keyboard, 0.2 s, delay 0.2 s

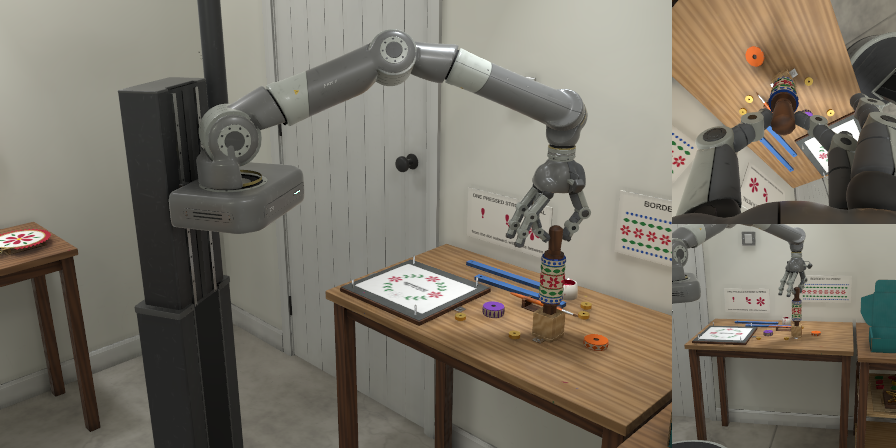R 486 589 1589, -1 100 0, -100 -1 -10, 26, tips 0 -26 175, 30 94 176, 0 23 177, -30 95 177. Base. Camera 853, -1 33 94, 100 3 0

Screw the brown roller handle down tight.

> q15 z6 thumb 0 -2 0 middle 0 1 0
